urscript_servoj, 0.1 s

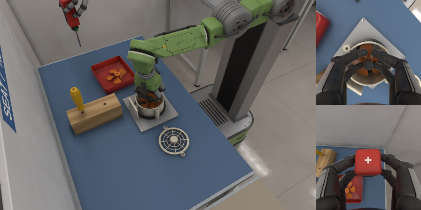R joints 4 7 63 54 35 -94 110, 724 -219 297, 70 6 -71, 8 -100 0, 35, tips 18 -26 146, 18 25 146, -18 25 146, -18 -26 146. L joints -4 15 57 19 51 -123 -4, 560 127 68, -16 -13 -98, -63 78 0, 6, tips 18 13 144, 18 -9 143, -18 -18 146, -18 19 146. Torso joints 746. Base. Camera 817 650 747, -30 -54 -79, -88 48 1
servoj([0.0741, 0.1199, 1.0943, 0.9377, 0.6036, -1.6441, 1.9270]) # right
rq_move(184) # right
set_thumb([0.018, -0.026, 0.146]) # right
set_index([0.018, 0.025, 0.146]) # right
set_middle([-0.018, 0.025, 0.146]) # right
set_ring([-0.018, -0.026, 0.146]) # right
servoj([-0.0732, 0.2542, 0.9913, 0.3329, 0.8860, -2.1438, -0.0621]) # left
rq_move(243) # left
set_thumb([0.018, 0.013, 0.144]) # left
set_index([0.018, -0.009, 0.143]) # left
set_middle([-0.018, -0.018, 0.146]) # left
set_ring([-0.018, 0.019, 0.146]) # left
set_torso([0.746])
set_base([0.000, 0.000, 0.0000])

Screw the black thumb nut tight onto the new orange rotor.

servoj([0.0742, 0.1185, 1.0972, 0.9389, 0.6054, -1.6474, 1.9283]) # right
rq_move(214) # right
set_thumb([0.018, 0.004, 0.132]) # right
set_index([0.020, -0.017, 0.124]) # right
set_middle([-0.016, -0.016, 0.125]) # right
set_ring([-0.016, 0.015, 0.126]) # right
servoj([-0.1029, 0.3132, 0.9000, 0.3741, 0.8591, -2.2376, -0.4754]) # left
rq_move(244) # left
set_middle([-0.018, -0.009, 0.143]) # left
set_ring([-0.018, 0.009, 0.143]) # left
set_base([0.000, 0.000, -0.0002])
